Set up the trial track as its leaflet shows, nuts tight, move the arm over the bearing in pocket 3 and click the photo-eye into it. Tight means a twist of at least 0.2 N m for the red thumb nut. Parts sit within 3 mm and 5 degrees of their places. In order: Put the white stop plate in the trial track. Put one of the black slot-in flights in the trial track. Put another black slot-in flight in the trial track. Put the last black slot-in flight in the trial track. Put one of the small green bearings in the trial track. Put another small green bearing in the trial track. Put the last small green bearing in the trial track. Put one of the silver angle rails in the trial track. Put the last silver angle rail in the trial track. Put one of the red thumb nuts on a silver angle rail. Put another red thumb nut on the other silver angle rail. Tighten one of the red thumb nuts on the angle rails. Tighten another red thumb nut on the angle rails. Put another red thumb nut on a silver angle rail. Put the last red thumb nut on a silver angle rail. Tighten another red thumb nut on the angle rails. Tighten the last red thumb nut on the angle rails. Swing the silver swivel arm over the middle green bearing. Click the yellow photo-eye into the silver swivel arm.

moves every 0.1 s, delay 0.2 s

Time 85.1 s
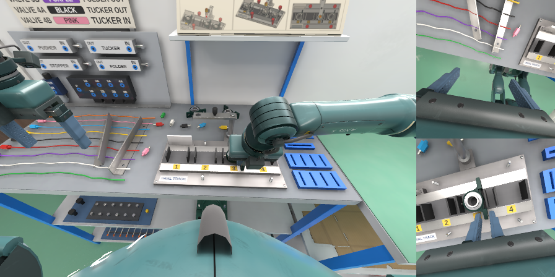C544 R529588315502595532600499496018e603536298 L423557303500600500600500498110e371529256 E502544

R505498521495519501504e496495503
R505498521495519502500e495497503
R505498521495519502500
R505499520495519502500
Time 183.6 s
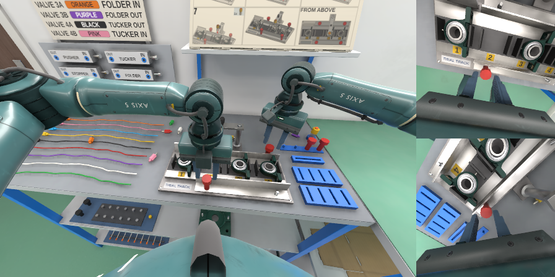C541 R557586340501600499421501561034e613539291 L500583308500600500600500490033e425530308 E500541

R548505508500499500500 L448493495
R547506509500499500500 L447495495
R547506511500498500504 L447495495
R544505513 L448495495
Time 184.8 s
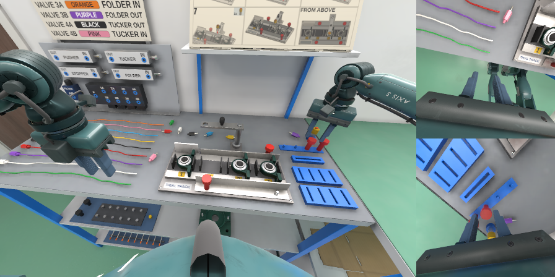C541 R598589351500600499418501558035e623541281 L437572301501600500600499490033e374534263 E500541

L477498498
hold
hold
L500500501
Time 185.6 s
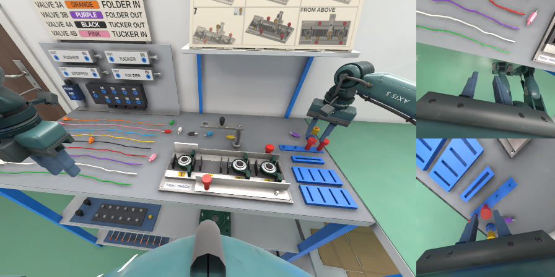C541 R598589351501600499418501558035e622540281 L421571300500600500600500490033e370537250 E500541

R500501500
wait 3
R500505500 L500500500500479500500
R500510500 L500500500500457500500
R500513500 L500500500500447500500
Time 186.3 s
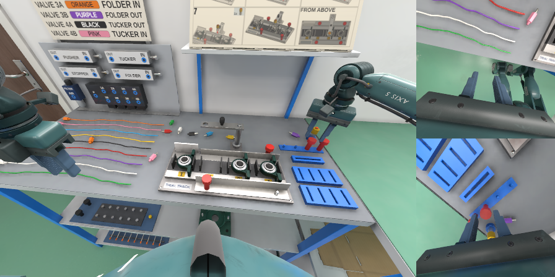C541 R598589351501600499418501558035e622541281 L421571300500600500600500490033e370537250 E500541

R500511500500499500465 L500500500500446500500
R500507500 L500500500500446500500
R499501499 L500500500500447500500
R498492499500499500500e501493499 L500500500499446500500e501497499
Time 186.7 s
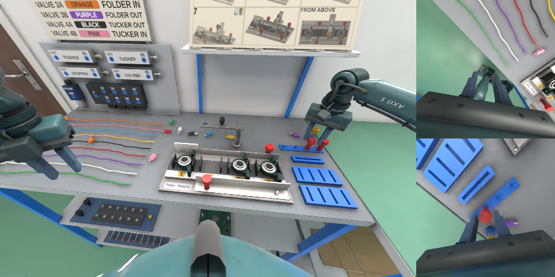C541 R598594351501600499418501557030e622542281 L421571300500600500583500555033e370537250 E500541

R495483498500496500500 L500500500499447500500
R486481494500489500500 L500499500500446500500
R477486491500483501500 L500500500500446500500
R476490491500481501500 L500500500500446500500
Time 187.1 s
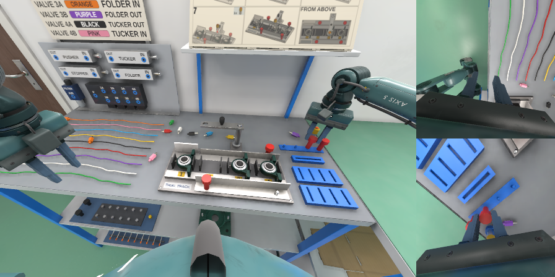C541 R597591351501600499417501555026e622540281 L421571300500600499522501598033e369536249 E500541

R476490491500480500500 L500500500500446500500
R475490490500480500500 L500500500500446501500
R475490490500480500500 L500500500500446501500
R476491490499480500500 L500500500500446500500
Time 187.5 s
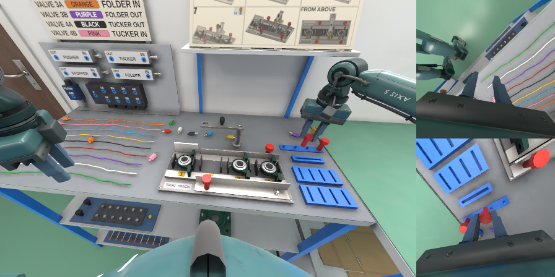C541 R588586347500600499405501532026e622539281 L421571300501600500447500585033e369536249 E500541

R476491491499480500500 L500500500500447500500e500497498
R475490491500480500500 L500500500499446500500
R475490490500480500500 L500500500500446500500
R476491490500480501500 L500501500500447500500
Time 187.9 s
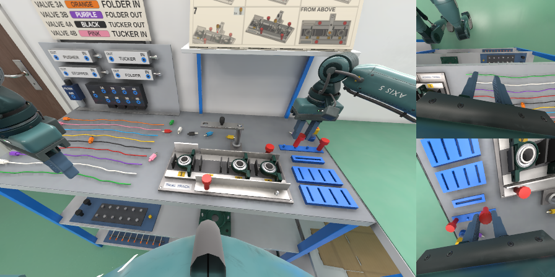C541 R578582343501600499400501503026e621537283 L421571300500600500403500524033e370536249 E500541

R476491491500480501500 L500500500500451500500
R476492492500480500500 L500500500500468500500
R476493493500480500500 L500500500500487500500
R475494494500480500500
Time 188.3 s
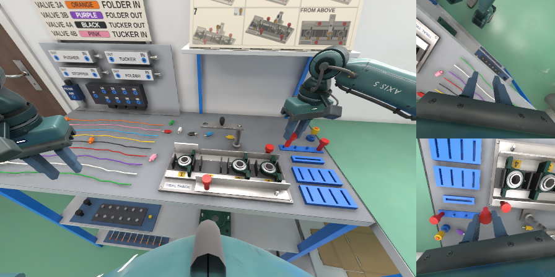C541 R567578339500600499403500474026e618536286 L421571300500600500413500451033e370536249 E500541

R474496495500480500500
R470498497500480500500
R467499499500481500500
R464502502500481500500
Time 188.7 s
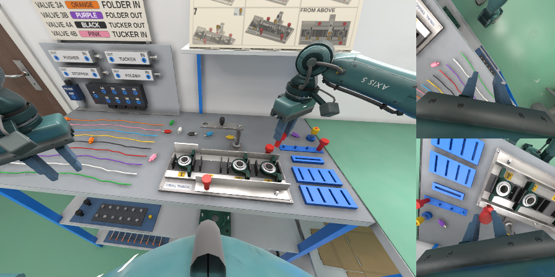C541 R557576336501600500415500447026e614535290 L421571300500600500419500441033e370536249 E500541

R462504505500480501500
R461506507500480501500e471497520
R461507507500480500500e470499519
R461508507500480500500e470501517
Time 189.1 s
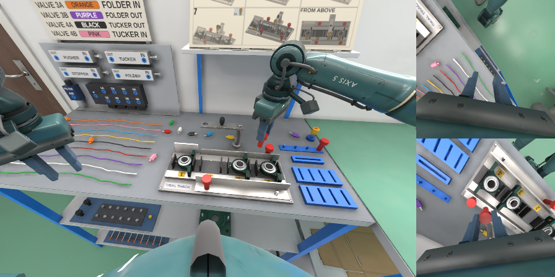C541 R542576337501600499434500425026e605535298 L421571300500600500419500441033e370536249 E500541

R461508508500480500500 Le500497498
R462508508500480500500
R462508508501480501500
R462508508501480501500
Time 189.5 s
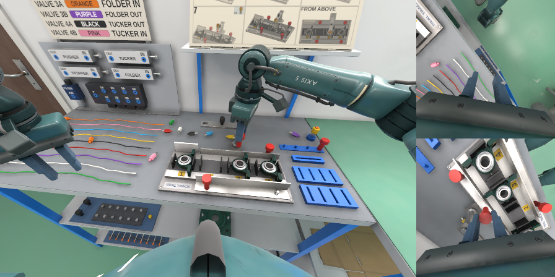C541 R526579340501600499458499409026e591534306 L421571300500600500419500441033e370536249 E500541

R463508508500481500500
R471509506500486500500
R481510504501490500500
R491507502
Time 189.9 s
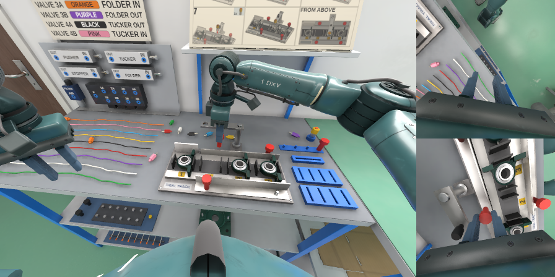C541 R510583343501600499486499401026e577536311 L421571300500600500419500441033e370536249 E500541

hold
hold
hold
R500505500
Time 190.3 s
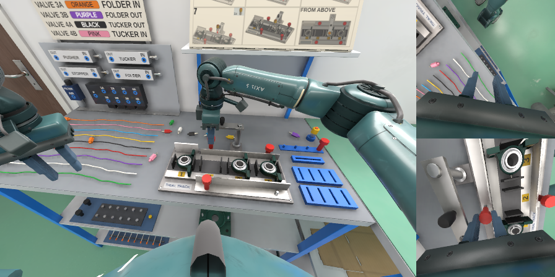C541 R505585344501600500495500400026e572537312 L421571300500600500419500441033e370536249 E500541

R500511500
R501514500
R501512500500503500500
R500507500500523500500
R500503500500544500500
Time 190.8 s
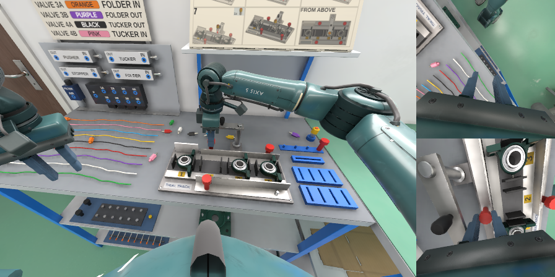C541 R505589344501600500494500400026e572539312 L421571300500600500419500441033e370536249 E500541

R500503500500556500500
R500503500500558500500
R500503500500559500500
R500503500500555500500
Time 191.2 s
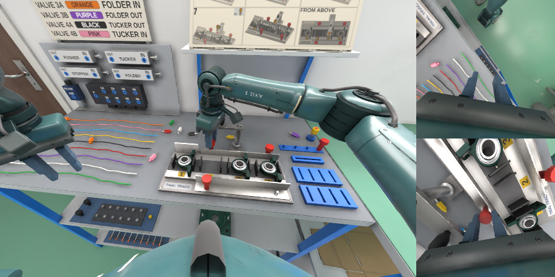C541 R505590344501600500446500416026e572540312 L421571300500600500419500441033e370536249 E500541

R500503500500535500500
R500503500500514500500
hold
hold
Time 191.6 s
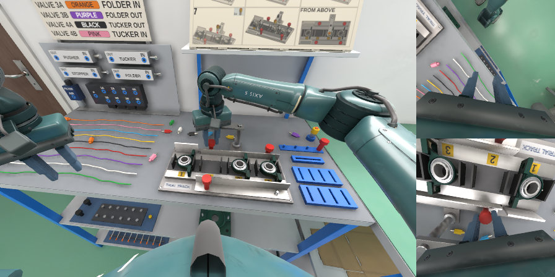C541 R505590344501600500404501472026e572540312 L421571300500600500419500441033e370536249 E500541

R500503500500500500514
R500503500500500500508
hold
hold
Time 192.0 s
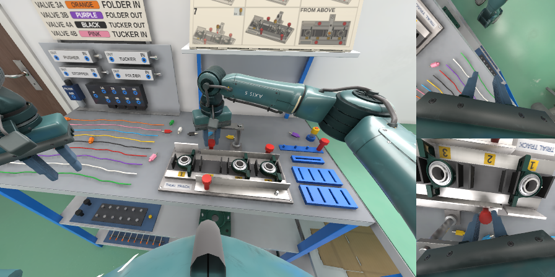C541 R505590344501600500403501474028e572540312 L421571300500600500419500441033e370536249 E500541

R500497500
R501486500
R504476499
R520476497500499500500
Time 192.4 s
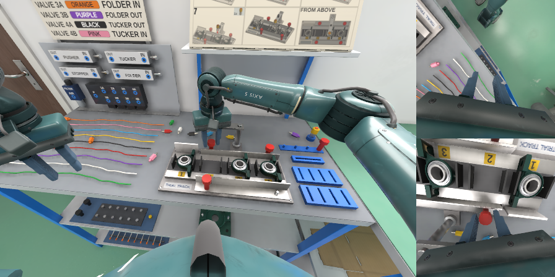C541 R505591344501600500403501474034e572540312 L421571300500600500419500441033e370536249 E500541

R539484495500498500500
R551494494500498500500
R555500492499498500500
R555503492499497500500
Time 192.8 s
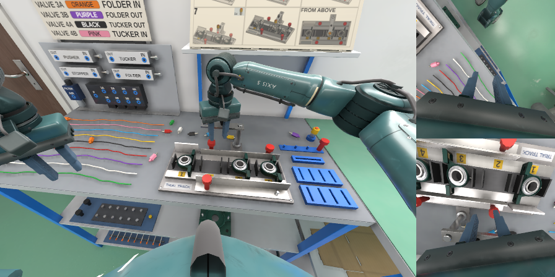C541 R513582343501600500404501473034e580536310 L421571300500600500419500441033e370536249 E500541

R555502493500497500500
R556502492500497500500
R556503492
R555503492499498500500
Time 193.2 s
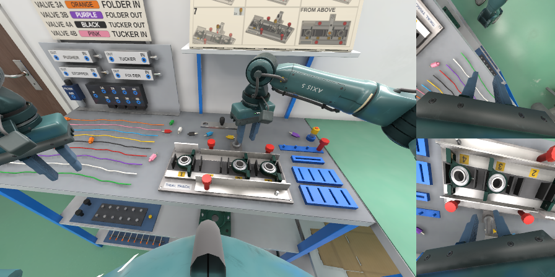C541 R536582340500600500405500469034e600537302 L421571300500600500419500441033e370536249 E500541

R556503493499497499500
R555502493500497499500
R555503494500497500500
R556503499
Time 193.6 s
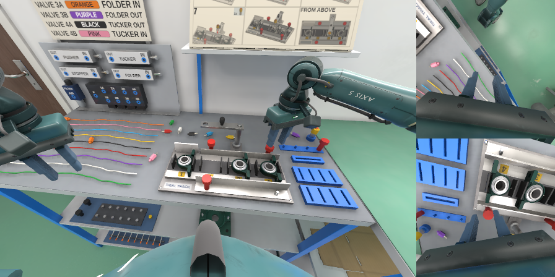C541 R559584337500600499406500466034e616539289 L421571300500600500419500441033e369536249 E500541

R556503505500498500500
R554502513500497499500
R552502520500497499500e504498493
R549502526500497500500e498497502
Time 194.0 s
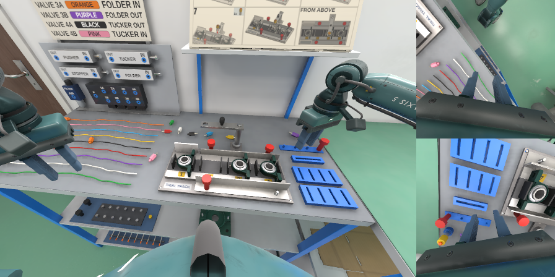C541 R582585337500600499407500463034e626540276 L421571300500600500419500441033e370536249 E500541

R545504528500498500500e494497508
R534509523
R520511515501499499500
R509509507
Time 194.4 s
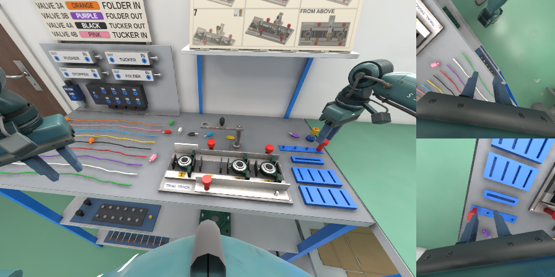C541 R603586346500600498409499459034e626540276 L421571300500600500419500441033e369536249 E500541

hold
R500500501500500500500
hold
R500500500
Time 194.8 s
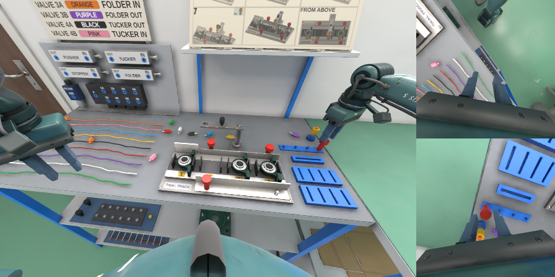C541 R609589350500600499409500458034e625541277 L421571300500600500419500441033e370536249 E500541

R500501500 L502499501
R500505500 L511497505500501500500
R500510500 L522496511500502500500
R500512500 L536500519500502500500
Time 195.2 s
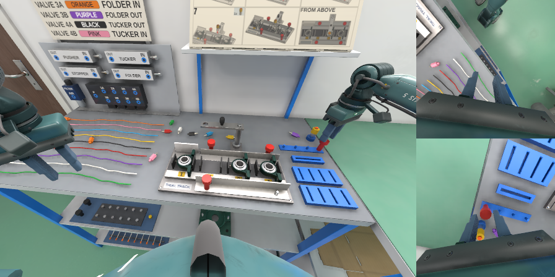C541 R609589350500600499409500458034e625541278 L421571300500600500419500441033e370535249 E500541

R500511500500500500466 L546504524500503500500
R500507500 L550507526500503500500
R500501500 L551507527500503500504
R499492499500499500500 L551507527500503500500
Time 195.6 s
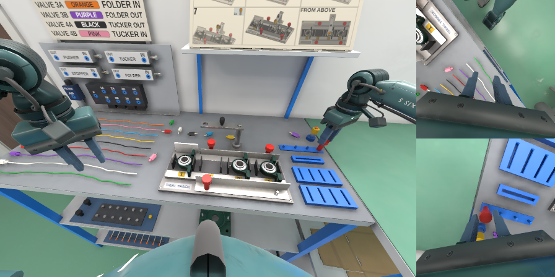C541 R609593350500600499409500458028e625542277 L435571307500600500417500444033e375531265 E500541

R498483498500497500500 L551507526500504500500e539492545
R495483495500491500500 L551507526500504499497e540494540
R491491492500484500500 L550507526501503499500e542496536
R490497492500481500500 L551507527501503500500
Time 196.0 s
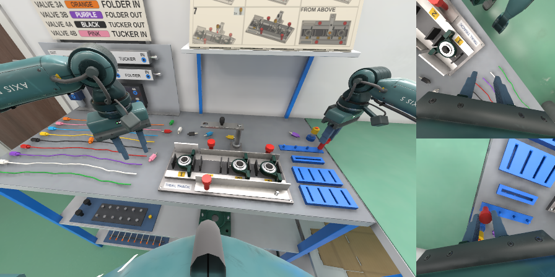C541 R608590350500600499410500456026e625541277 L456573319500600499414499448037e390528286 E500541

R490498492500481500500 L551507527501503500500
R490499492499481500500 L551507527501503500500
R489498492500480500500 L551507527501503499500
R489498492500480500500 L550507527500504499500
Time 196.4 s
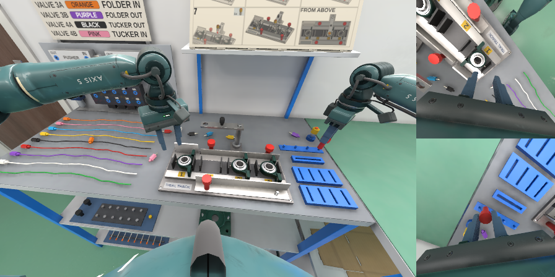C541 R605588347501600499423500436026e626540275 L477576330500600499412499452034e409527301 E500541

R489498491500481501500 L548508526501504500505
R490498491499481501500 L536512520
R490498491500481500500 L522515513501501500500
R489498491500480500500 L509511507501500499497
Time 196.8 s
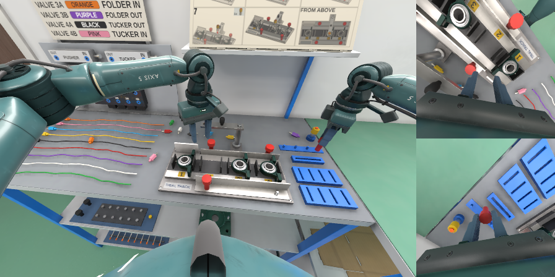C541 R600587343500600499445500417026e627540274 L498579341500600499410499457039e431529309 E500541

R488498491500480500500
R489498491500481500500
R489498492500481500500 L499499500500500500500
R490499492499481500500
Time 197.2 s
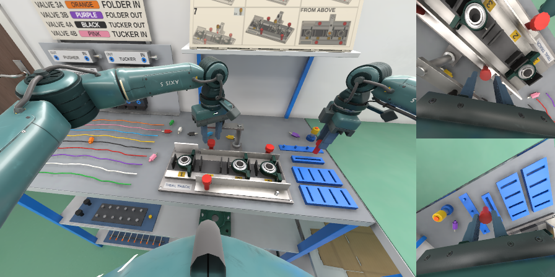C541 R596586339500600499471499404026e628541273 L504584344500600500410500457036e437531311 E500541

R490499491499481500500
R489498491500481500500
R489498491500481500500
R490498492500481500500
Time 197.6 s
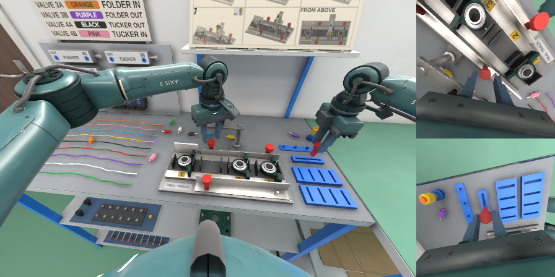C541 R591586336500600499498499400026e628541272 L504583344500600500410500457036e437531311 E500541

R490498492500480501500
R490498491500481501500
R489499491500481500500e501496499 Le500501500
R489499491500481500500
